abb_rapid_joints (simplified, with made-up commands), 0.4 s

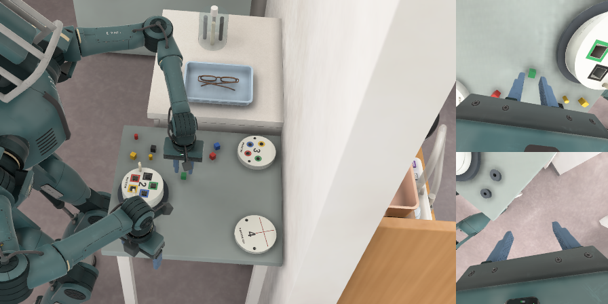R joints 123 58 -124 115 -77 78 -15, 411 -268 969, 1 1 -100, 90 -43 0, 80. L joints 90 26 -103 95 -91 78 -18, 460 78 868, 1 0 -100, -100 -4 -1, 30. Torso joints 368. Base. Camera 616 -941 2347, -2 60 -80, 99 12 7
T_ROB_R: MoveAbsJ [122.8,58.3,-123.6,114.5,-76.7,78.1,-14.8], v10, fine, tool0;
T_ROB_R: g_MoveTo 80.3;
T_ROB_L: MoveAbsJ [90.4,25.6,-102.6,95.2,-91.2,77.6,-17.9], v10, fine, tool0;
T_ROB_L: g_MoveTo 29.9;
Set_torso [368.0];
Set_base [0.0,0.0,0.0];

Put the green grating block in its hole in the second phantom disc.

T_ROB_R: MoveAbsJ [122.7,58.1,-123.6,114.2,-76.9,78.3,-15.0], v10, fine, tool0;
T_ROB_L: MoveAbsJ [89.6,25.5,-103.0,94.9,-92.0,76.9,-17.7], v20, fine, tool0;
Set_base [-0.1,0.0,0.0];
